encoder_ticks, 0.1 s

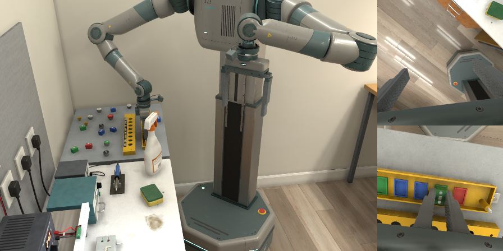R joints 51 57 -123 118 27 -53 -40, 270 -335 25, 0 0 -100, 75 66 0, 19. L joints 74 57 -66 122 88 -103 63, 502 304 443, 0 0 -100, 0 -100 0, 128. Torso joints 929. Base. Camera 1478 744 948, -73 -49 -48, -55 83 -1
2631,2699,644,3395,2350,1445,1596,19,2891,2698,1295,3441,3051,873,2769,128,929,0,0,2048

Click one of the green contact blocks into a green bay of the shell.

2634,2703,644,3398,2353,1448,1592,0,2890,2699,1295,3443,3050,875,2769,128,930,0,0,2048
